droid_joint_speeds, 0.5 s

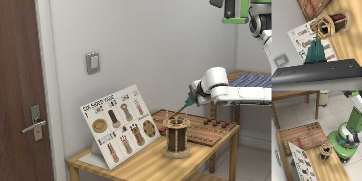R joints -129 53 81 91 -103 -86 -15, 553 371 279, 64 -44 -63, -54 32 -78, 3. Torso joints 547. Base. Camera 29 1780 774, 47 -84 -28, -88 -48 -3

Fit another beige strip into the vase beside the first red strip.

[0.05, 0.28, 0.04, 0.46, 0.32, 0.15, -1.06, 0.97, 0.000, 0.000, 0.000, 0.000]
